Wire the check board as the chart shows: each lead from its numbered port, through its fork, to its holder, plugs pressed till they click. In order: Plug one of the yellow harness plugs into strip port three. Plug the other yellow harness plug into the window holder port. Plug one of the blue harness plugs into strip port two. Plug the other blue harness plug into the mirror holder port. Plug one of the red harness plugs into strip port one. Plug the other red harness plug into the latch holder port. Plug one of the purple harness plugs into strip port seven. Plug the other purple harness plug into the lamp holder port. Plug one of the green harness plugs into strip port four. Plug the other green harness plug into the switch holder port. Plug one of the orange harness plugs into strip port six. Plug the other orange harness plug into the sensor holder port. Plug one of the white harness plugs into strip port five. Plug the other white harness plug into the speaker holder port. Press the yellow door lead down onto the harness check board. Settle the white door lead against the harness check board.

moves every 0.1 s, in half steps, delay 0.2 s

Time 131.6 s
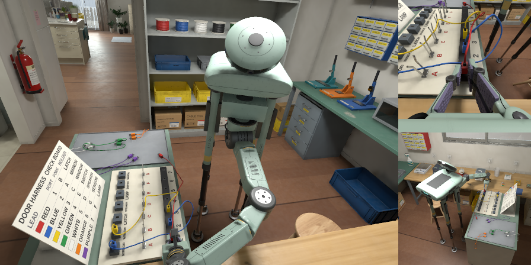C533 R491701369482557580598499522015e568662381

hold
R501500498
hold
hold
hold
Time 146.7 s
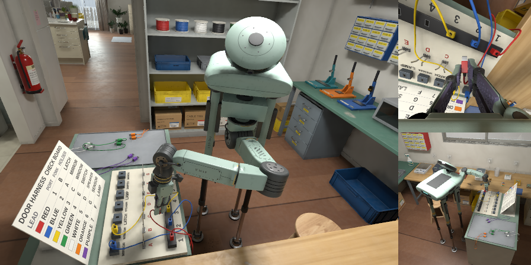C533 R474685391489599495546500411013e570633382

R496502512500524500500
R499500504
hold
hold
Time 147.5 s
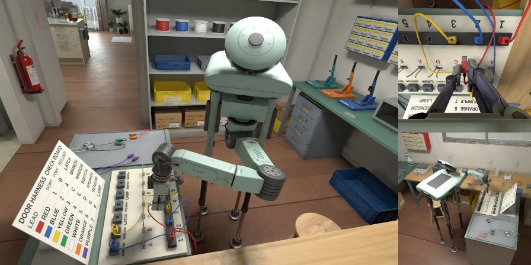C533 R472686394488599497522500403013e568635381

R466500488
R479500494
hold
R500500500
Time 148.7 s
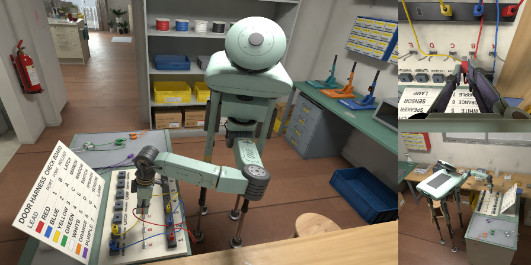C533 R456686389487599498522501403013e553635381

R462542490502500491500
R474548495503500490500
R480548499501494493500
R483538502499488502500
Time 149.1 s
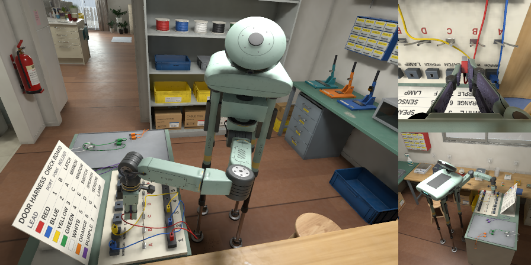C533 R447695387493600499522501403013e541638382

R488520508492476519500
R493502515487464536500
R495490519481458544500
R495488519478458544500e551502494
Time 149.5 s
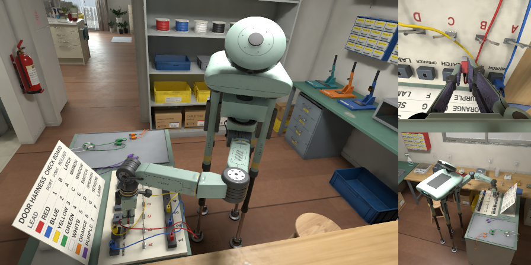C533 R444699389482598492539499408013e545641381

R495490519471456543500e534502496
R495490516471454540500e506500499
R489490517472450532500e461496505
R483492515474444523500e420498511
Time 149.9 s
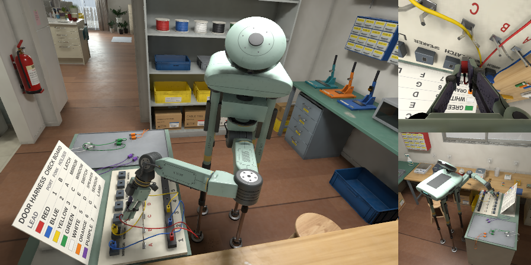C533 R443697392460584464566500425013e551640380

R474496513478438515500e387504520
R470498509484434508500e367500535
R468502508488432503500e359476552
R467500510486432502500e363454567
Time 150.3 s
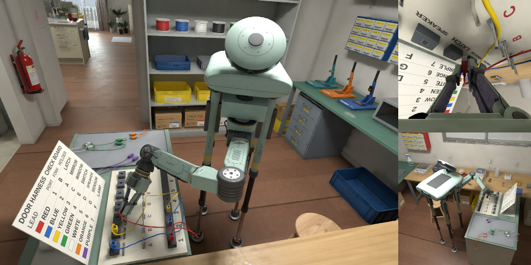C533 R439696395471572437591500459013e531641384

R469498511486434502500e374444579
R473498512488440498500e391450582
R480496509493454499500e420466569
R485496506494468501500e447480550
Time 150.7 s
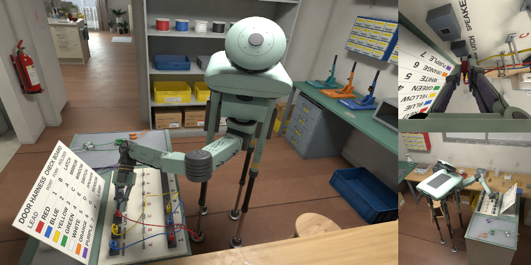C533 R432697397504565424600499505013e505631400

R493500502497484500500e473490527
hold
R500500500
hold
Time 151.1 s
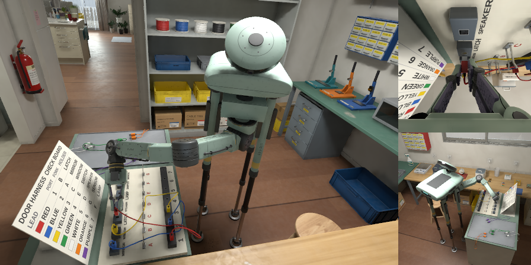C533 R430696398515563424598500520013e498628407

R500500500498500499500
R499504502491498498500e486490517
R499508502484494498500e472490532
R498510503486496499500e477496525
R499516502491498498500
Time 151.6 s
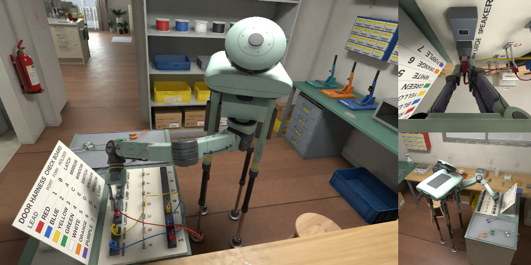C533 R430697398517560422598500521013e495627410

R500518500
R500518500
R500514500
hold
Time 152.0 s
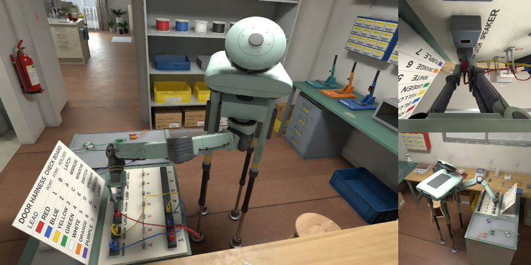C533 R430699398519555419597500523013e493629412

hold
hold
R500512500
R501518498
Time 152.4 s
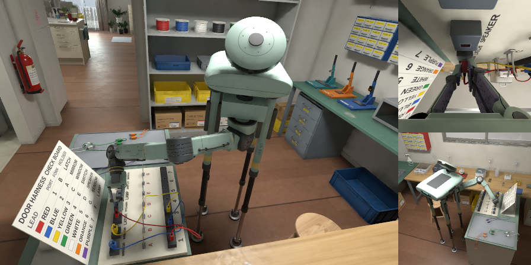C533 R430700398519555419597500523013e492629412

R501522498
R501526498
R500524497
hold
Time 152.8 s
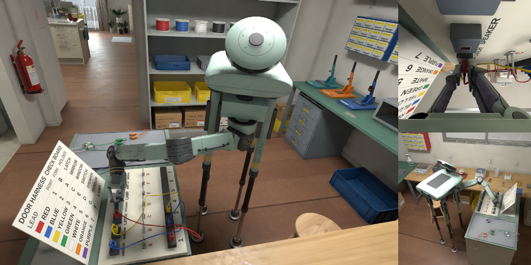C533 R430701398519554418597501523013e492630412

R500524497504500501500
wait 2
R501518498
R501512498503500500500
R500506500
R500500500500500500510
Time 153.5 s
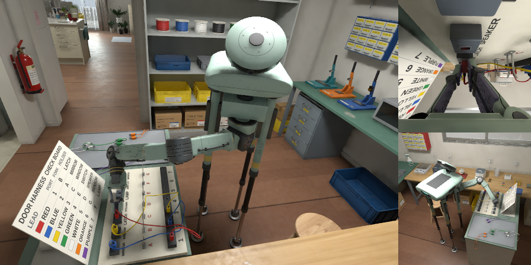C533 R430701398519554418597500523013e492630413

R500500500500500500509
R500500500
hold
hold
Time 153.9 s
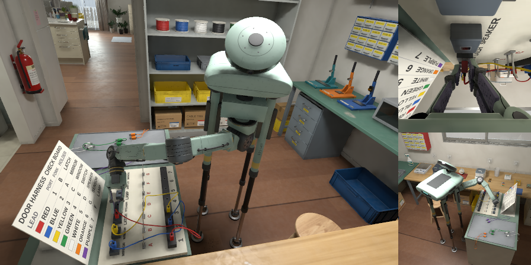C533 R430701398519554418597500523022e492630413

hold
R500494500502502501500
R501490498504502501478
R501492498
hold
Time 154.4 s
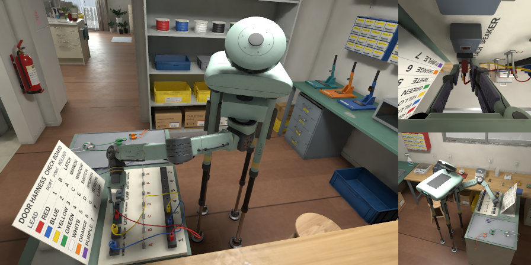C533 R430700398518555418598500522022e493629412

R500500500
hold
hold
hold
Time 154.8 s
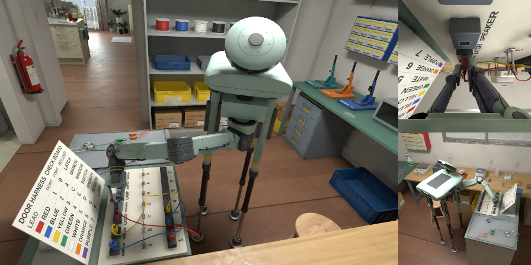C533 R430700398518556419598500522013e493628412

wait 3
R500506500
R500512500
R500518500
R501522498
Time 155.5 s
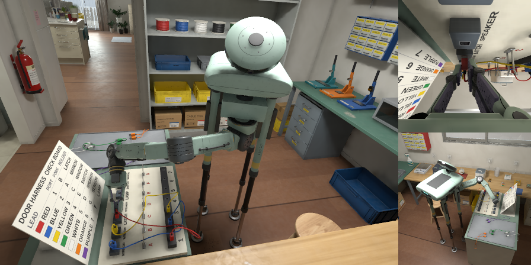C533 R430700398518555418598500522013e493629412

R501518498
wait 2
R501508498
R500502500503500500514
R500500500
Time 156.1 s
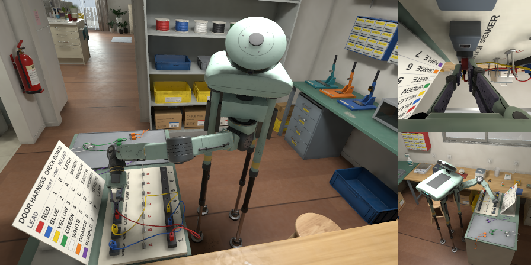C533 R430701398518554418598500522013e492629412

hold
hold
hold
hold
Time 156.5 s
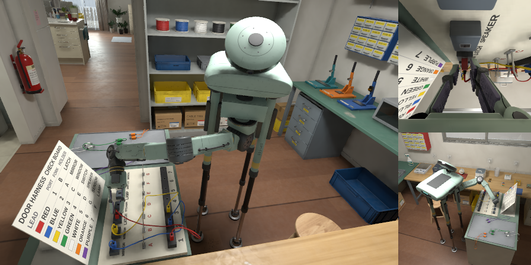C533 R430701398518555419598500522027e493629412

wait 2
R498490512
R494480523
R491464541502500501500
R489452553506500502500
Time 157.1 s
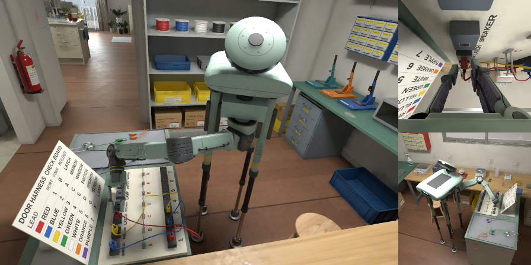C533 R430698401518555419598500522027e492628413

R492440549523494506500
R494438536541488509500
R498438522553486514500
R499444517556486516500
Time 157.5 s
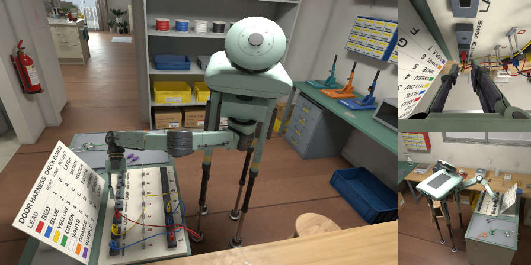C533 R428687410519568429597500526027e494622414

R500448513550484517500
R501454511546486516500
R501468508534490512500
R499478504524494509500
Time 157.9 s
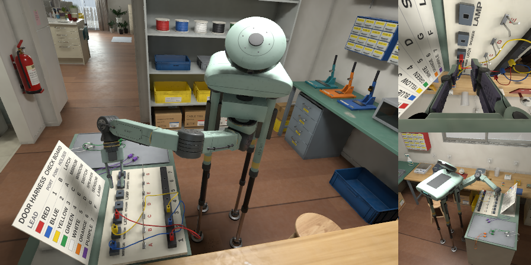C533 R428676414515590460594500535027e503618406

R499490502512496504500
R500496500
hold
hold
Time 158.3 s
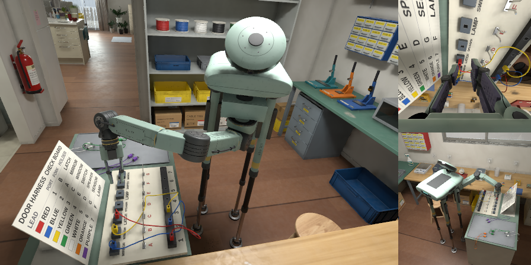C533 R428673414512595471592500538027e506619403

B497499500
B488496500
B475491500
B463486499
B452483499
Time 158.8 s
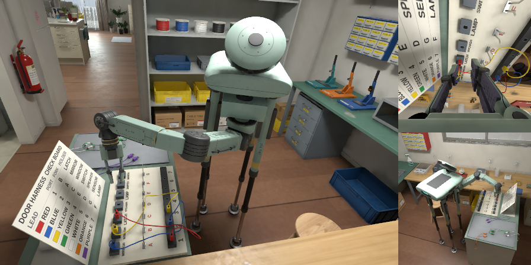C533 R428673417512595471592500538027e505619408

B446480499
B441479500
B439478500
B442479499
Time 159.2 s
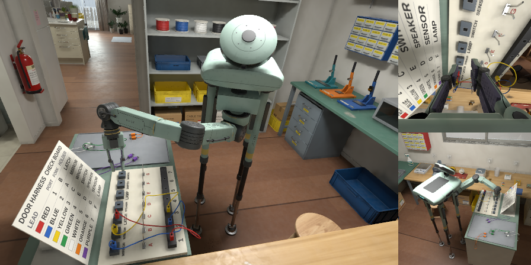C533 R423673439512595471592500538027e500619431

B446480499
B454483499
B464487500
B477492500
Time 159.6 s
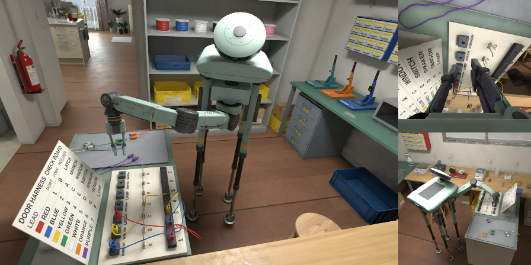C533 R417673465512595470593500538027e494619456

B489496500
hold
hold
hold
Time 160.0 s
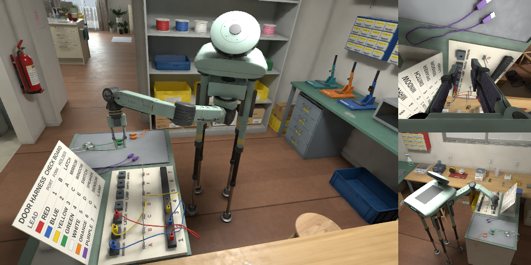C533 R415673474512595470593500538027e493619462

hold
hold
hold
R502500501500490500500
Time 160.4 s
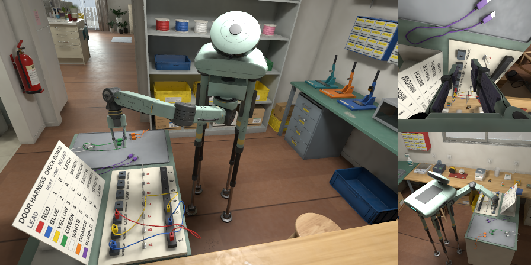C533 R415673473512595471593500538027e493619462

R503500505500478500500
R504504511502462501500
R506508515506450505500
R506512518511440509500
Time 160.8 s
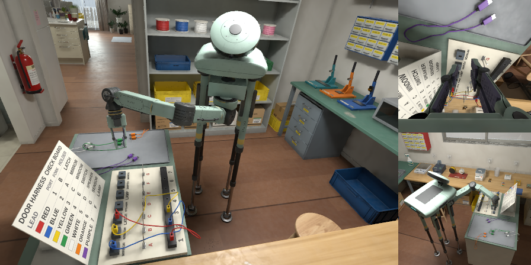C533 R415673474515595472588500548027e491619463

R506514518513438513500
R506518518513436516500
R506518518512438517500
R507518521509438515500
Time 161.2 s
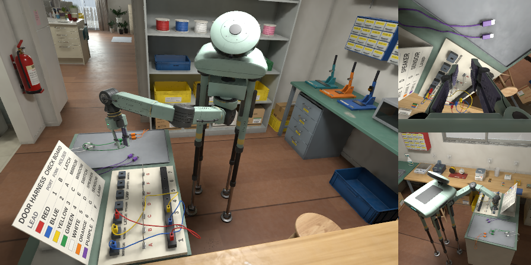C533 R417676478517598487559500580027e493622460

R508518519504434511500
R508518519502434501500
R508518519501434493500
R508516519501436483500
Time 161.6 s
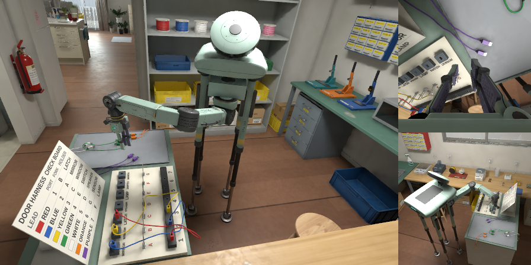C533 R418680482511599498517500599027e498623457

R509516517503438477500
R508516516508440473500
R509516517514440470500
R508520519517444472500
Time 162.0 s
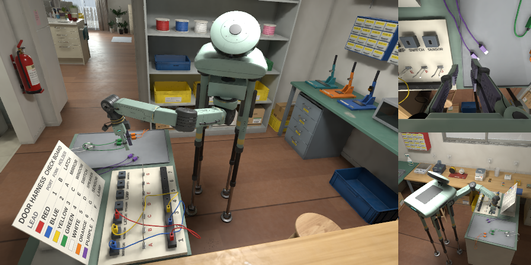C533 R420683486523597508470500595027e493625459

R508526519518444474500
R506540518519444476500
R503550515518448484500
R504552511512462492500
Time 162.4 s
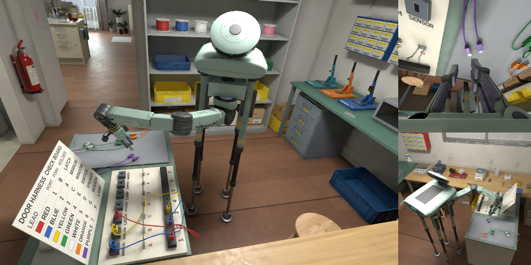C533 R422688490534589532433499575027e491633459

R503542505505478497500
R502524504
R499508502
R500500500500500500500
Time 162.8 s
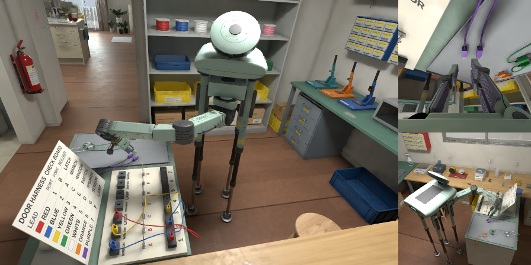C533 R422698492530584546417499556027e494639455

R500500500
R500502500
R500514500
R500528500
R500540500498500499500
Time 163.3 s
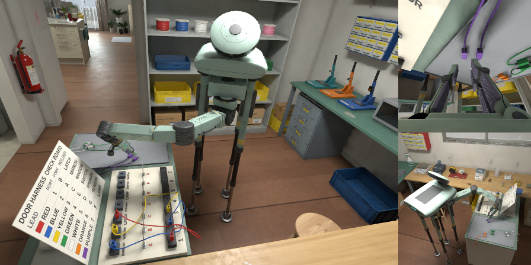C533 R422699492530584546417499556027e494640455

R500542500
R500538500
R500528500
R500516500
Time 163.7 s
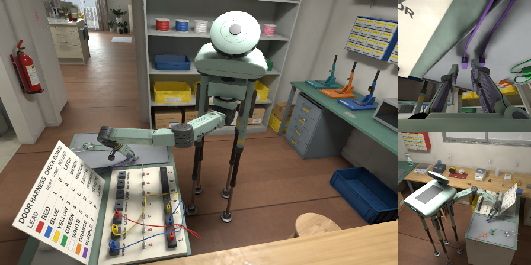C533 R422707492530584545417500556027e493644455

hold
hold
R500502500500500500473
hold
hold
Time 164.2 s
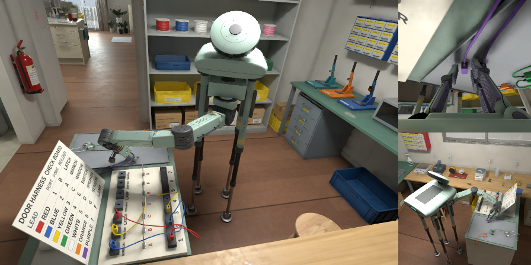C533 R422709492530584545417500556027e493645455

hold
hold
hold
hold
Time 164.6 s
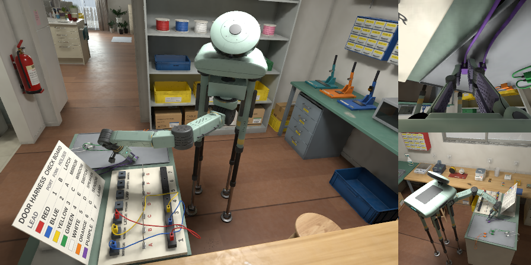C533 R422709492530584545417500556014e493645455

hold
hold
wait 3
R501482498
R501462498498502499500
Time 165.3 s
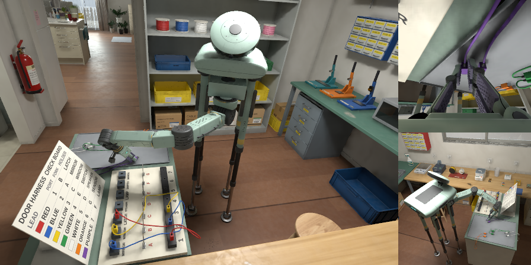C533 R422709492530584545417499556013e493645455

R505432497496510502500
R512410494492522507500
R525402491487536513500
R536410493485546519500
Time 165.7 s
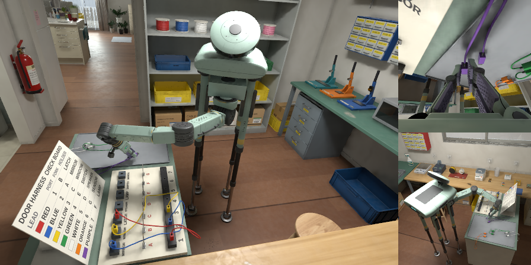C533 R424697491532586540422500562013e494637456

R545438495486554524500
R548464500490556528500
R552484503494558531500
R553494504496556530500
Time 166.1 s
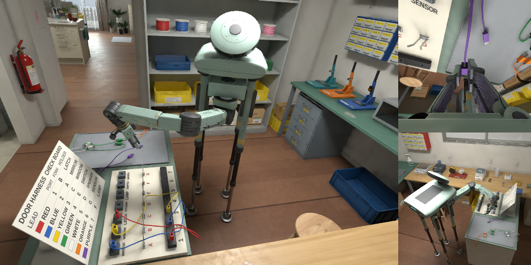C533 R432683490526594520451496587013e503625453

R556500506500558533500
R557500505505558532500
R556500501508556532500
R551500497509556530500
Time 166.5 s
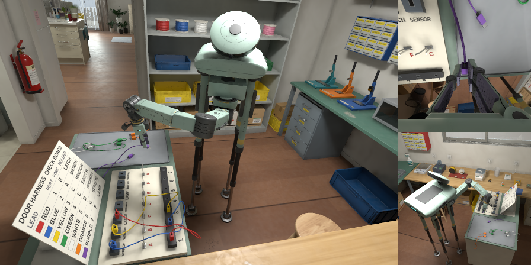C533 R444682491509599511492490599013e520624445

R550500491511558531500
R547500486512558530500
R544500476513558528500
R538500469512558527500
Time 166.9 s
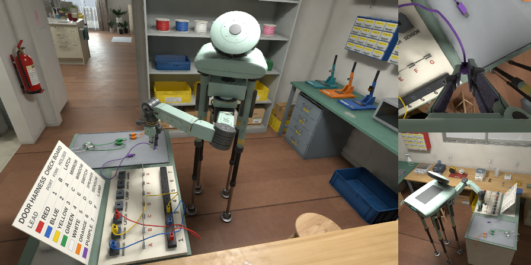C533 R455682489492598518536486592013e540634439

R535500456512560527500
R529500447512558527500
R526504439513560528500
R523512439516560528500
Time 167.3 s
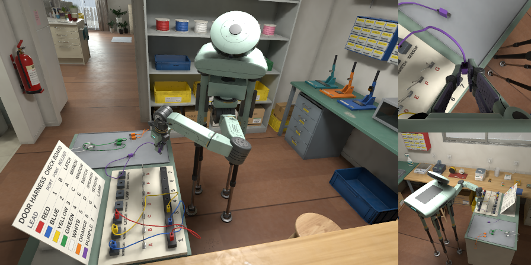C533 R462682481483593532573490568013e556650438

R525528446517556524500
R524540457516550518500
R521544473514538511500
R514540488509524505500
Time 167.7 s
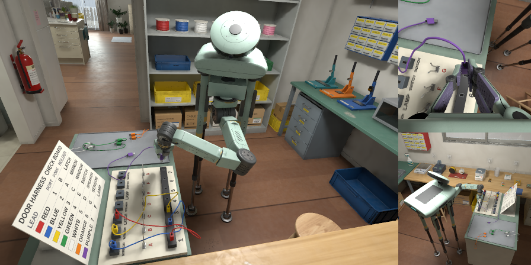C533 R467687469483585550594499533013e562666441

R508526496504512501500
hold
hold
hold
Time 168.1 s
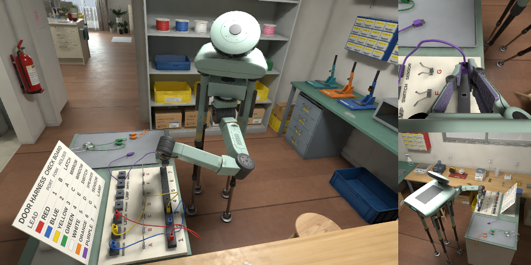C533 R469692467488582556598500522013e562671442

R498504499509500502500
R500508497518500504500
R499516494529500508500
R502518494538500510500
